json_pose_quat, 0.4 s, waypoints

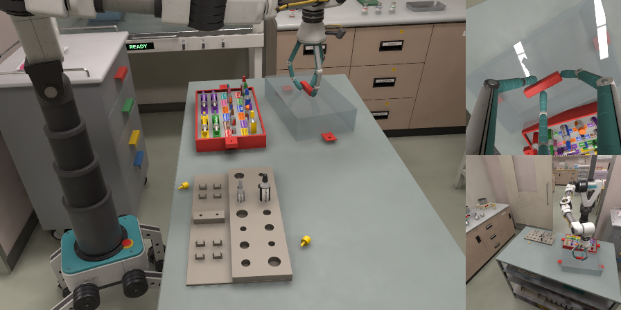R 733 -186 93, 0 0 -100, -91 -41 0, 45, tips 0 -21 199, 38 22 199, -18 11 199. Base. Camera 151 -1183 629, 26 78 -57, 94 -34 -4
{"arm": {"position": [0.733, -0.186, 0.093], "rotation": [0.001, 0.839, -0.544, -0.001], "gripper": 0.045, "thumb": [0.000, -0.021, 0.199], "index": [0.038, 0.022, 0.199], "middle": [-0.018, 0.011, 0.199]}, "base": [0.000, 0.000, 0.000]}

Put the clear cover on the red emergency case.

{"arm": {"gripper": 0.037, "thumb": [0.000, -0.017, 0.200], "index": [0.038, 0.023, 0.199], "middle": [-0.013, 0.008, 0.199]}}
